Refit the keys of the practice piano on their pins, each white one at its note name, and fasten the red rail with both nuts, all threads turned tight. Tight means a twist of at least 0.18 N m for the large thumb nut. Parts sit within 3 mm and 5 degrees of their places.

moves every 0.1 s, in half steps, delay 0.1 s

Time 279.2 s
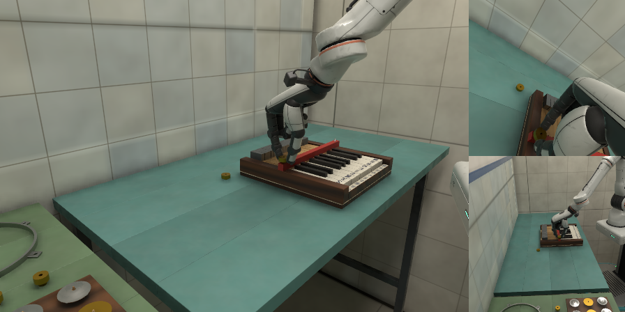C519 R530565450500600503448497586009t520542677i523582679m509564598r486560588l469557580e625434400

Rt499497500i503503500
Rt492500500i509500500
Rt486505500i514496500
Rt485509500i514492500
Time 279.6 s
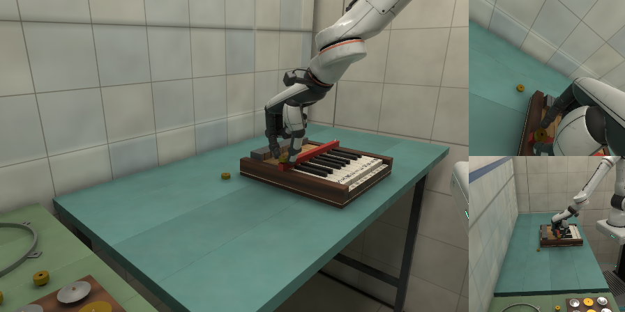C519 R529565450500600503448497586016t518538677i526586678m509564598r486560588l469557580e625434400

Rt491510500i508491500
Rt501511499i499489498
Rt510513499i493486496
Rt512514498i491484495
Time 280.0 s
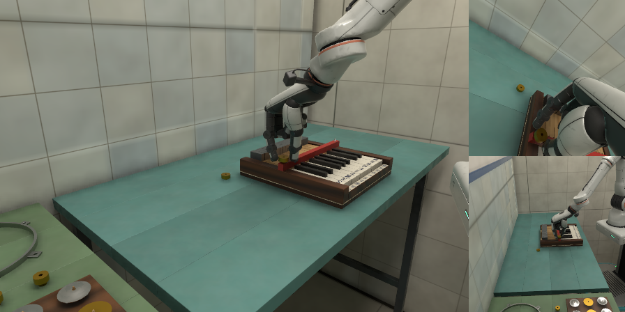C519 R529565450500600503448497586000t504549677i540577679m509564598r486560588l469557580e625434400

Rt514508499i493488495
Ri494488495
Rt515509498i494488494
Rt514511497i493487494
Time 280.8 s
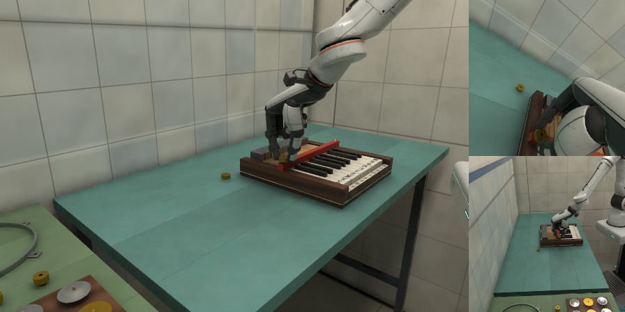C519 R529565450500600503448497586007t515544677i529581679m509564598r486560588l469557580e625434400

Rt509517495
Rt502499499i498501499
Rt500496499i499504499
Rt499496500i501504500
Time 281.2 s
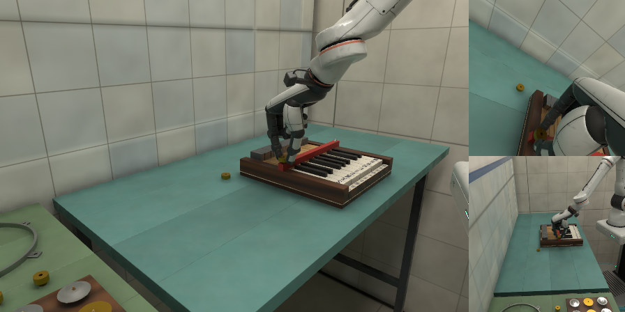C519 R530565450500600503448497586010t521542677i523582679m509564598r486560588l469557580e625434400

Rt494498500i506502500
Rt488503500i512498500
Rt485507500i515493500
Rt489509500i511492500
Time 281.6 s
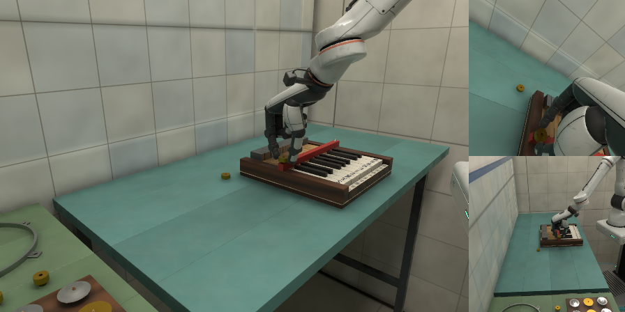C519 R529565450500600503448497586014t514539677i529585678m509564598r486560588l469557580e625434400

Rt497510500i503491499
Rt506513499i495488497
Rt512514498i492485495
Rt513508499i493488496
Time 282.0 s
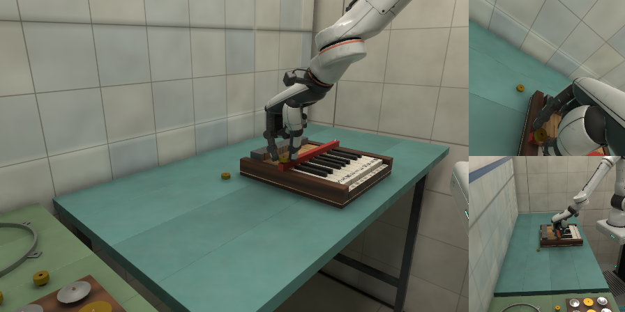C519 R529565450500600503448497586000t505550677i539576678m509564598r486560588l469557580e625434400

Rt513508499i494489496
Rt513509498i494489495
Rt514510497i494488494
Rt514511497i493488494
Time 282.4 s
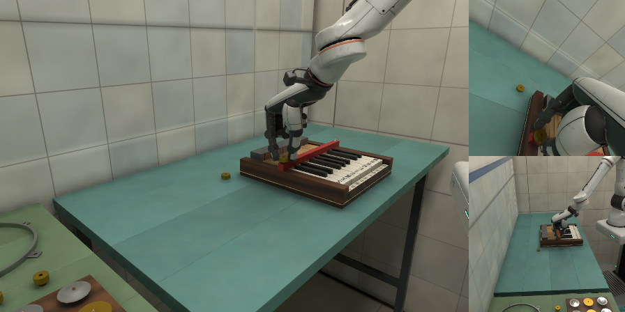C519 R529565450500600503448497586001t508548677i536577679m509564598r486560588l469557580e625434400

Rt514512496i493487494
Rt514514496i494486494
Rt513516495i496485494
Rt511517495
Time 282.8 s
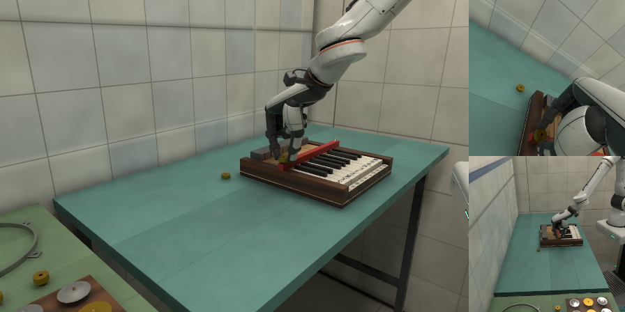C519 R529565450500600503448497586008t515543677i527581679m509564598r486560588l469557580e625434400

Rt504500500i498501500
Rt502497500i500504500
Rt501496500i500505500
Rt497498500i504503500
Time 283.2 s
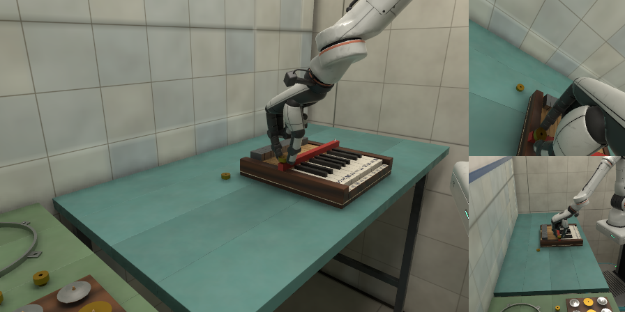C519 R530565450500600503448497586012t520541677i522584679m509564599r486560588l469557580e625434400

Rt490501500i509499500
Rt485506500i514494500
Rt486509500i514492500
Rt494509499i507491499
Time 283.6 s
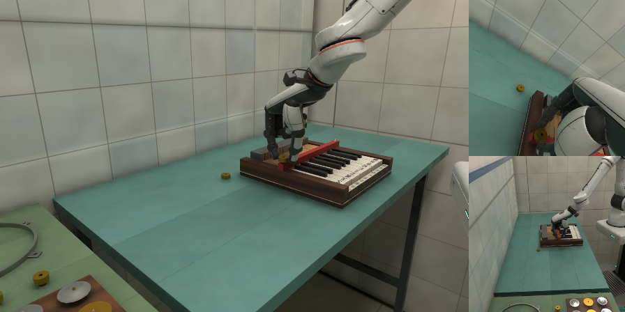C519 R529565450500600503448497586013t511540677i532584679m509564598r486560588l469557580e625434400

Rt503511499i498489498
Rt510514498i492485495
Rt512514498i492484495
Rt514509499i494488495
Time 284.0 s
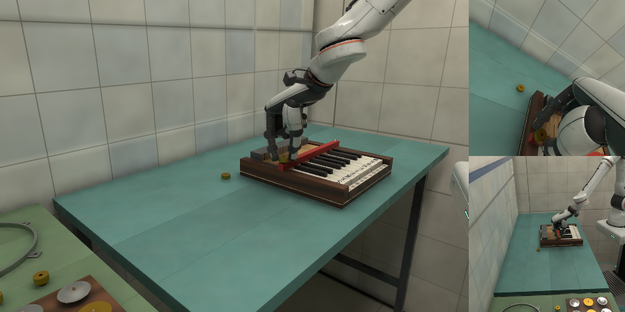C519 R529565450500600503448497586000t505550677i538576679m509564598r486560588l469557580e625434400

Ri493488495
Rt515509498
Rt515510497i493487494
Rt514512496i493486493
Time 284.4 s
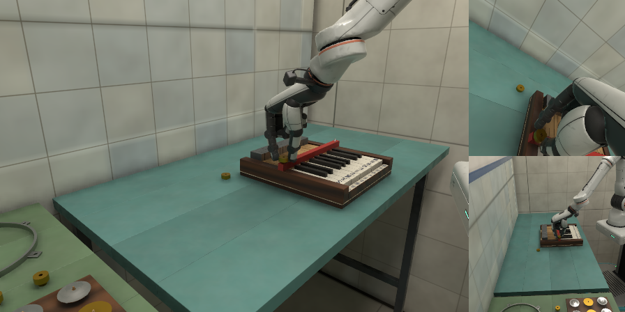C519 R529565450500600503448497586002t508548677i535578679m509564598r486560588l469557580e625434400

Rt513514495i493486493
Rt512515496i495485494
Rt510516495i497484494
Rt509517495
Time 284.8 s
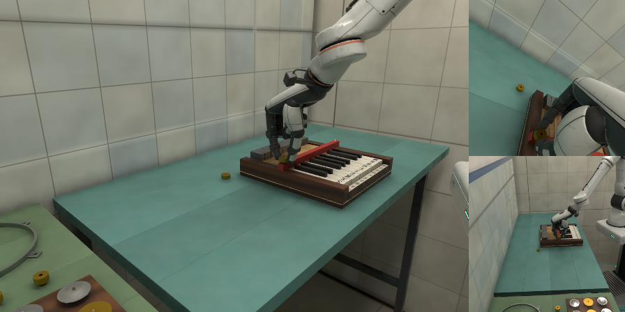C519 R530565450500600503448497586008t518543677i526582679m509564598r486560588l469557580e625434400

Rt501498500i498502500
Rt500495500i500505500
Rt498496500i502504500
Rt493499500i508501500
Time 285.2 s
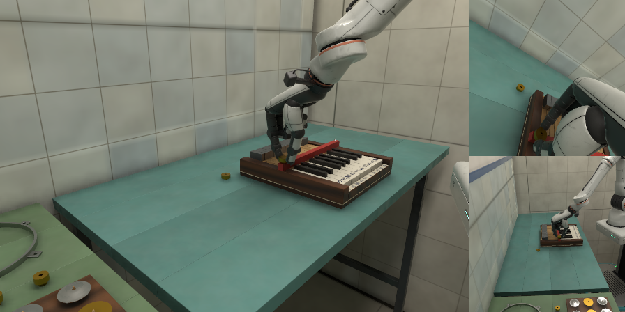C519 R530565450500600503448497586011t521541677i522583679m509564599r486560588l469557580e625434400

Rt487504500i513497500
Rt484508500i514493500
Rt489509499i509492499
Rt499510499i501490498
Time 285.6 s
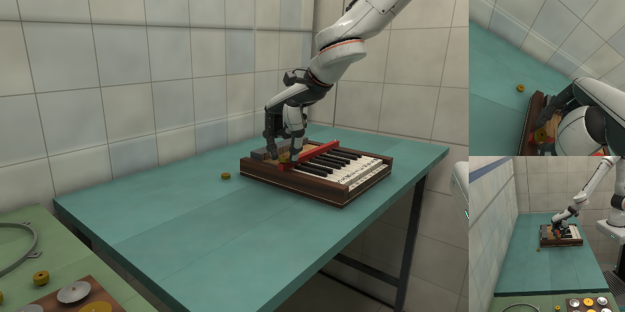C519 R529565450500600503448497586010t508542677i536583679m509564598r486560588l469557580e625434400

Rt509513499i495487497
Rt512514498i492485495
Rt513508499i493488496
Rt513508499i494489496
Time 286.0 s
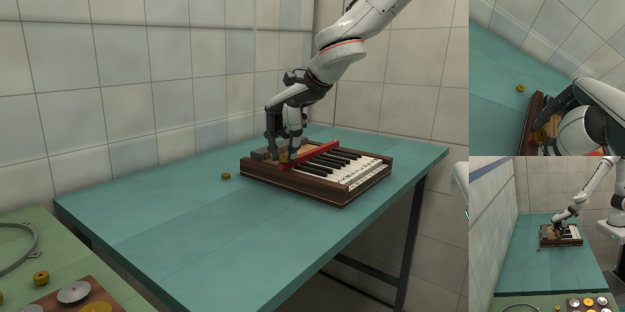C519 R529565450500600503448497586000t506550677i537575678m509564598r486560588l469557580e625434400

Rt514509498i494489495
Rt514510498i494488495
Rt514511497i493488494
Rt515513496i494487494
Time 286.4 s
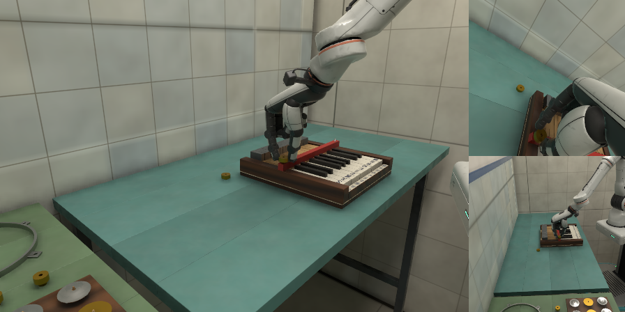C519 R529565450500600503448497586003t509547677i533578679m509564598r486560588l469557580e625434400

Ri495486494
Rt513516495i496485494
Rt511517495
Rt504499500i498501500
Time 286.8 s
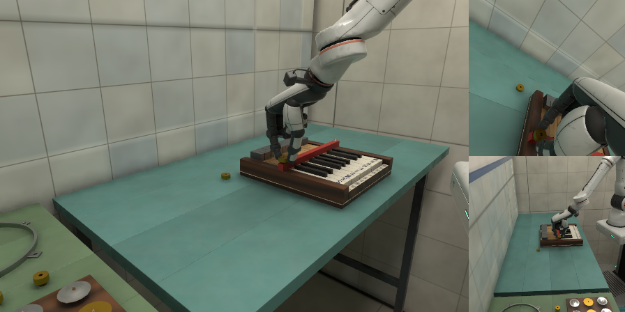C519 R530565450500600503448497586009t517543677i525582679m509564598r486560588l469557580e625434400

Rt501496500i500504500
R497502499t501496500i501504500
Rt496498499i505502499
Rt489502500i511499500
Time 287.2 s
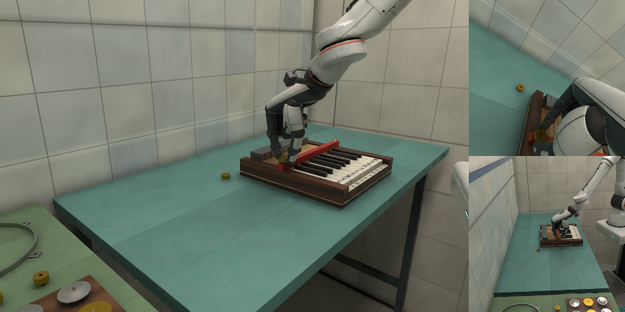C519 R530565450500600503448497586013t520540677i522584679m509564599r486560588l469557580e625434400

Rt484507500i514494500
Rt486509500i512492500
Rt496510499i505491499
Rt506512499i497488497
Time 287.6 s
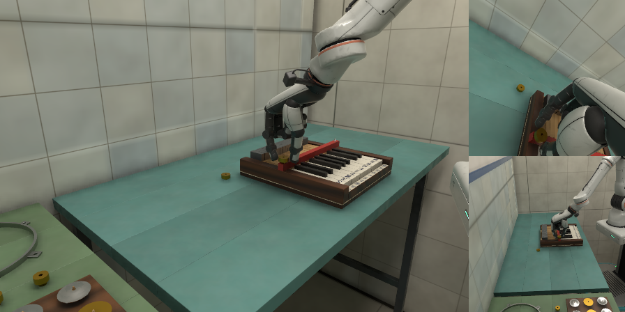C519 R529565450500600503448497586009t507542677i536582679m509564598r486560588l469557580e624434400

Rt512514498i492485495
Rt514509500i493487496
Ri493488496
Rt514509499
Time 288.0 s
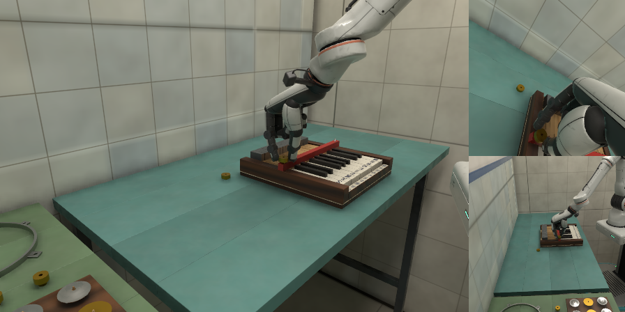C519 R529565450500600503448497586000t506550676i538576678m509564598r486560588l469557580e625434400

Rt514510497i493488494
Rt514511497i493487494
Rt514512496i493487494
Rt513514496i494486494
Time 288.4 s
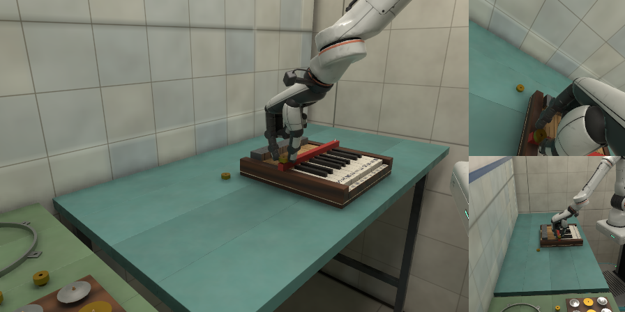C519 R529565450500600503448497586005t512545677i532580679m509564598r486560588l469557580e625434400

Rt512516495
Rt511517495i498484494
Rt504500499i497500499
Rt503497499i498503499
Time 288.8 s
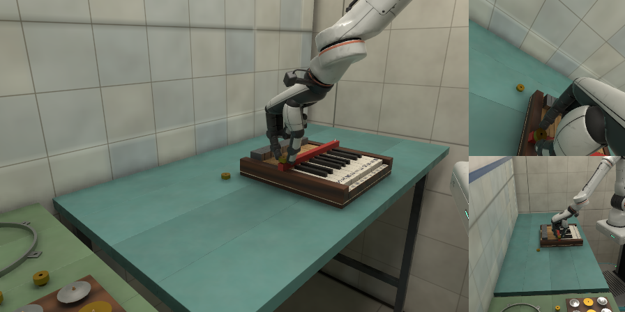C519 R529565450500600503448497586009t518543677i525582679m509564598r486560588l469557580e625434400

Rt502496500i499505500
Rt499497500i503503500
Rt491500500i508500500
Rt485505500i513495500
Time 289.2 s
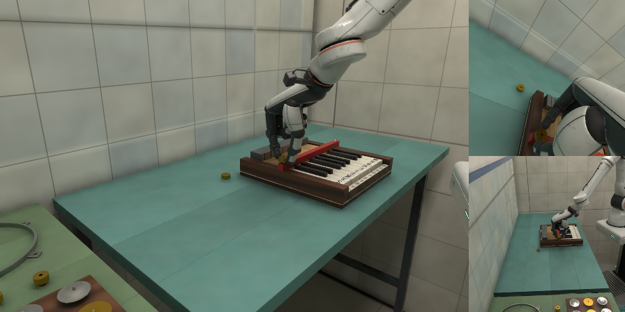C519 R529565450500600503448497586014t521539677i523585678m509564598r486560588l469557580e625434400

Rt485509500i514492500
Rt492509500i508492500
Rt502511499i500490498
Rt510513499i494486496
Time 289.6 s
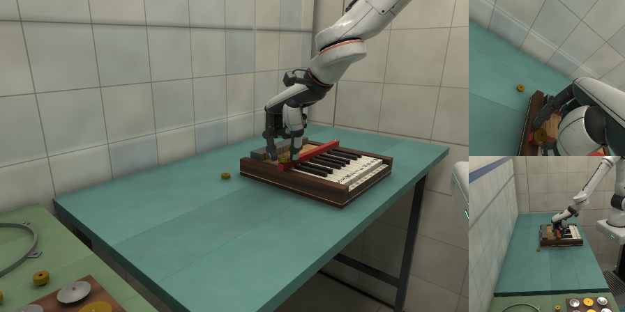C519 R529565450500600503448497586004t504546677i540579679m509564598r486560588l469557580e625434400

Rt512514498i492485495
Rt513508499i493489496
Rt513508499
Rt514509498i494489495
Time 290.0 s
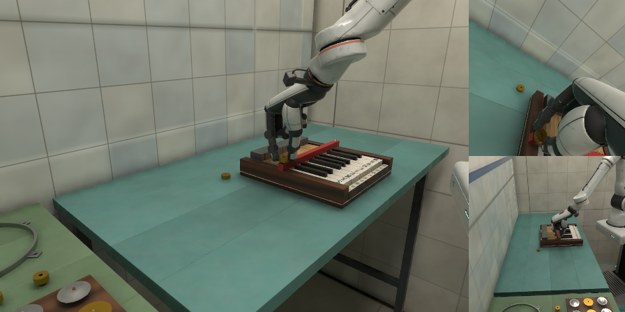C519 R529565450500600503448497586000t506550677i536576679m509564598r486560588l469557580e625434400

Rt515510497i494488494
Rt515511497i493488494
Rt515512496i493487494
Rt515514496i494486494
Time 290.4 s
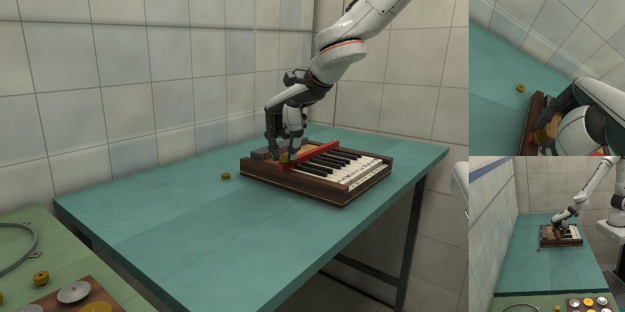C519 R529565450500600503448497586003t510547677i533578679m509564598r486560588l469557580e624434400

Rt515515495
Rt514516496i499485495
Rt507498500i498502500
Rt506495500i499505500
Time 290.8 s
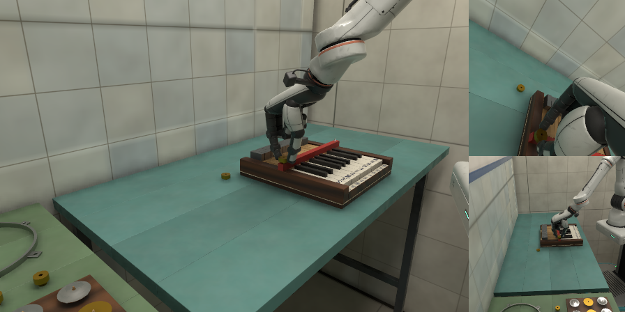C519 R529565450500600503448497585008t515543676i524581679m509564598r486560588l469557580e624434400

Rt504496500
Rt496499500i506502500
Rt488503500i512498500
Rt484507500i514494500
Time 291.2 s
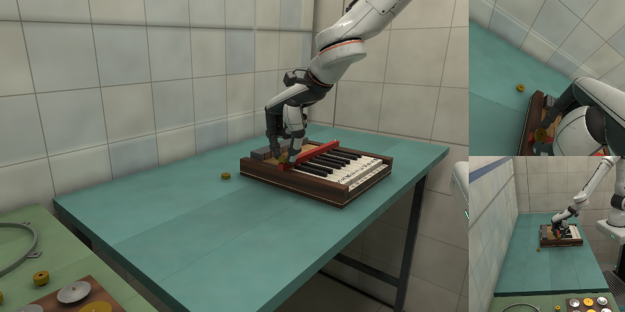C519 R529565450500600503448497586015t519539677i525586679m509564598r486560588l469557580e625434400

Rt488509500i510492499
Rt497510500i503491499
Rt507513499i496487497
Rt512514498i492484495
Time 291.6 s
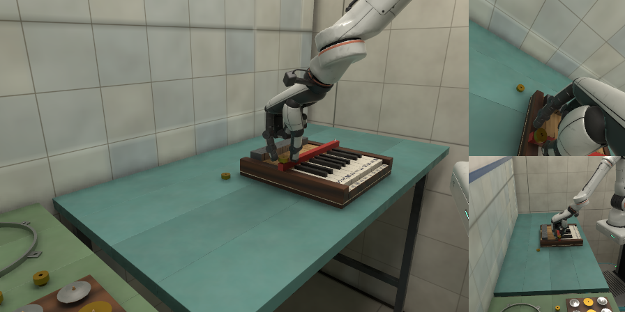C519 R529565450500600503448497586004t504546677i539579678m509564598r486560588l469557580e625434400

Rt513508499i493488496
Rt513508499
Rt514508499i494488495
Rt515509498i494488494
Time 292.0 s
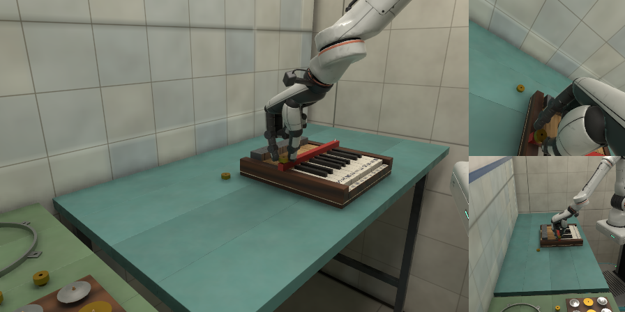C519 R529565450500600503448497586000t506550677i536577679m509564598r486560588l469557580e625434400

Rt516509497i493488494
Rt517510497i493487494
Rt517511497i494487494
Rt516511497i495486494
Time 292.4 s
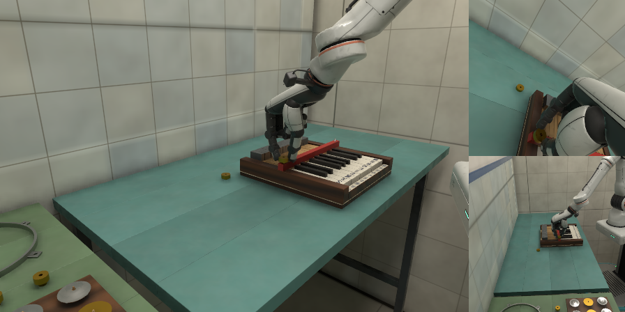C519 R530566450500600503448497586001t509549675i530579679m509564598r486560588l469557580e625434400

Rt517511497
Rt512510497i499486495
Rt511503500i500494498
Rt510493501i499504500
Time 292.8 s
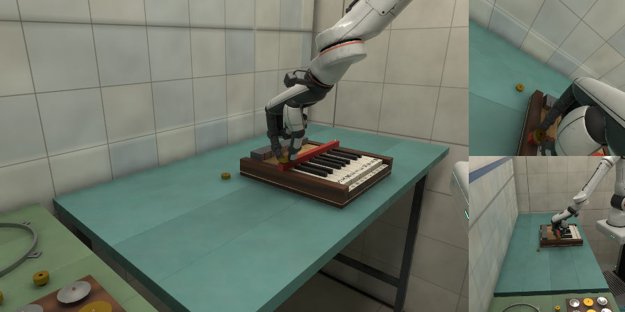C519 R530566450500600503448497585004t511547675i523580678m509564598r486560588l469557580e624434400

Rt510491501i499506500
Rt509493501
hold
hold
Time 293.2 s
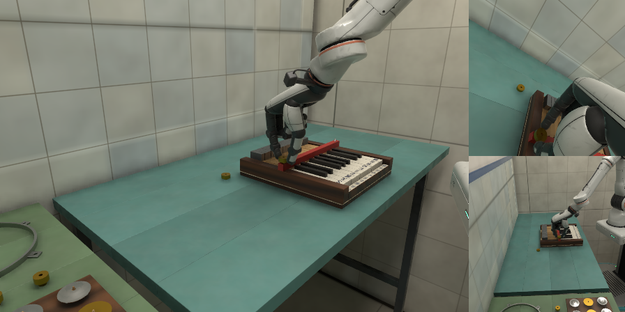C519 R529565450500600503448497585015t520539676i523585678m509564599r486560588l469557580e625434400

hold
Rt500501500m500500501r500500501l500500501
Rt500503500i499504500m499500503r499500503l500500502
Rt500504500i499505500l500500502
Rm499500503r499500503l500500502
R501494497501500502500r500499502l501499501
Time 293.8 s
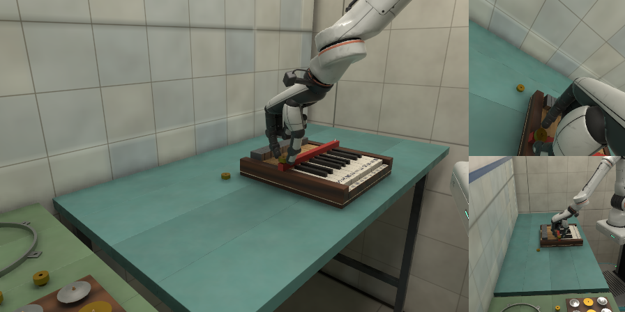C519 R529565450500600503448497586015t521539677i522588678m509564601r486559590l469557582e624434400

R503484496499500503500t500502500m500499502l501499501
R503480494499500503500r500499501l501499501
R502482495499500503500m500499501r500499501
R501490497m500499501r500499501l501499501
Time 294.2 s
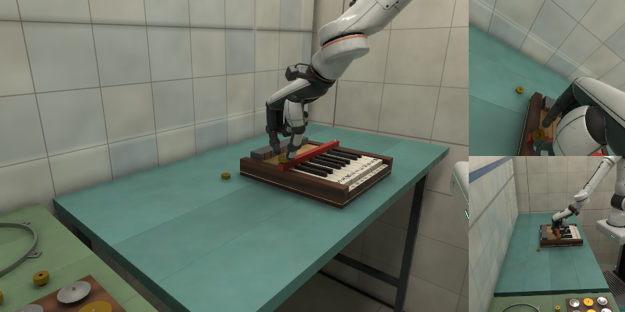C519 R530562449498600503449496586014t521542677i522590678m509563604r486558592l469556583e628433399

Rm500499501
Rm500499501
hold
R500500500i500501500
Rt500495501i500508502m499500504
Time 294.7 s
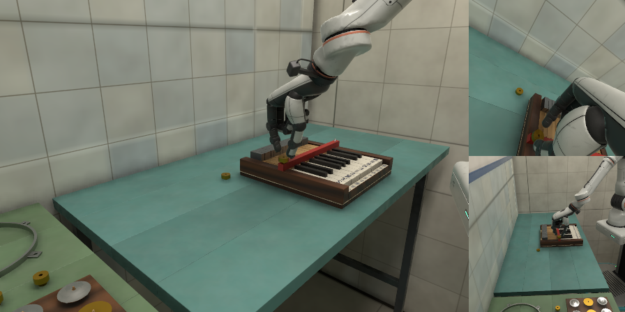C519 R530561448498600503449496586013t521542677i522590678m509562606r486558593l470555584e629433399

Rt500479503i502518503m498502524
Rt500465503i505535503m497528556
Rt500452498i510546498m499574564
Rt501464496i506529498m501572543
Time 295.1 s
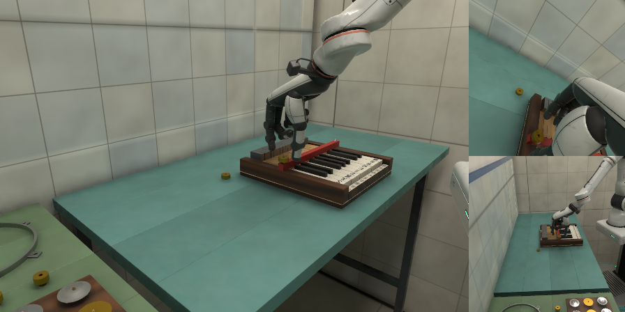C519 R529561448498600503449496586062t521515680i525619682m507576651r486558593l470555584e629433399

Rt500478495i506521496m503548513
Rm502522500
Rt500497499m501513499
hold
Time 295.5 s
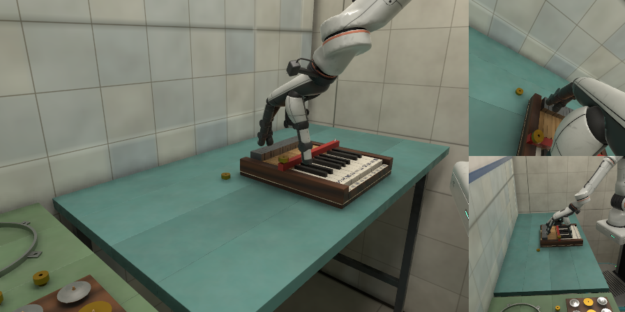C519 R529561448498600503449496586136t521485675i533647678m509641678r486558593l470555584e629433399

R502504499t500511502i501493501m500491500
Rt500516502i500487501m500487501
R500508500t500515501i500487500m500487500
R500512500t500510500i500489500m500489500
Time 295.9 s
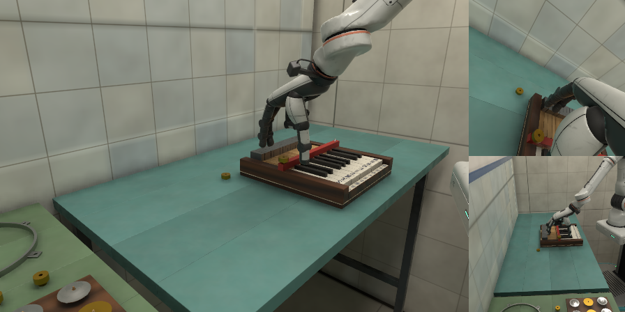C519 R530561448498600503449496586119t522497677i533637678m509637678r486558593l470555584e629433399

R500516500t500510500i500489500m500488500
R502516499t500511500i500488500m500488500
R502516499t500511500i500489500m500488500
R501514502t500509500i500489500m500488500
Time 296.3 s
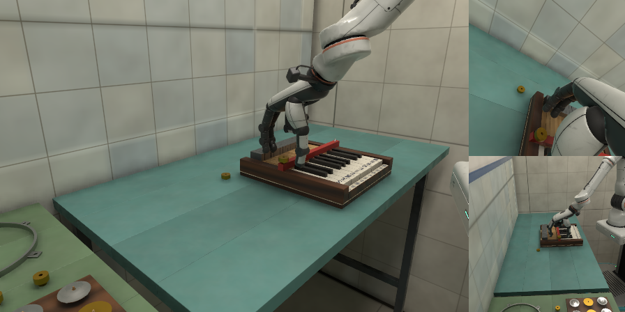C519 R530564448498600503449496586091t522511677i533622678m509622678r486558593l470555584e627433399

R501510502t500509500i500488500m500488500
Rt500509500i500488500m500488500
Rt500509500i500488500m500488500
Rt500509500i500488500m500488500
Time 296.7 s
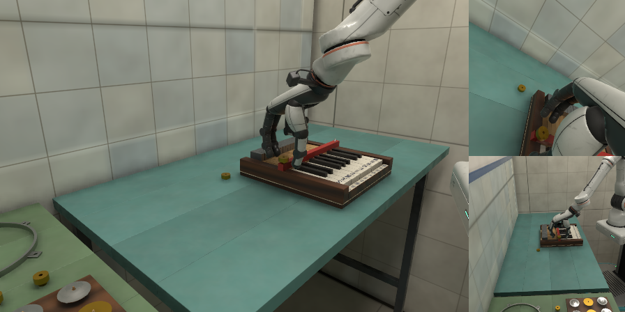C519 R530565448498600503449496586064t522522677i533608678m509607678r486558593l470555584e626433400

Rt500510500i500489500m500495500
Rt500511500i500494500m500495500
Rt500501499i500499499
Rt500505498i500496499m500493499r500500498l500501498
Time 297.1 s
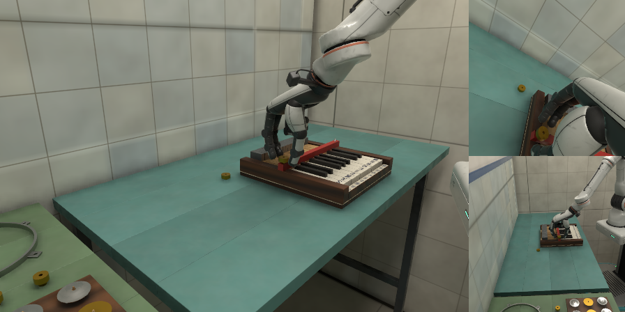C519 R530565448498600503449496586043t522533677i533596678m509598678r486558593l470555584e626433400

Rt500504500i500497500m500496500r500499500l500501500
R500502500502502499500t500503500m500495500l500500501
Rt500502501i500497501m500496501r500500501
Rt500504500i500496500m500495500
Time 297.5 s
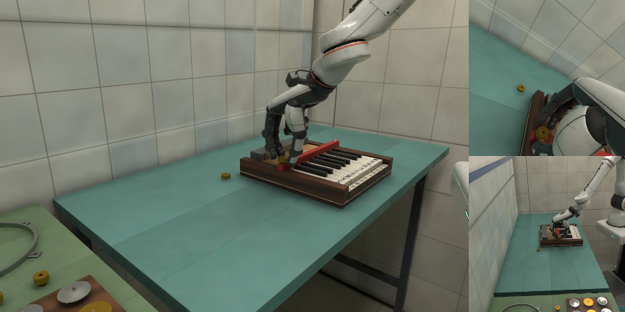C519 R530565448498600504449496586034t522537676i533593678m509591678r486557593l470556585e625434400

R500502500i500495500m500495500
Rt499505500i500494500m500494500
Rt499504500i500495500m500495500
Rt500504500i500494500m500494500
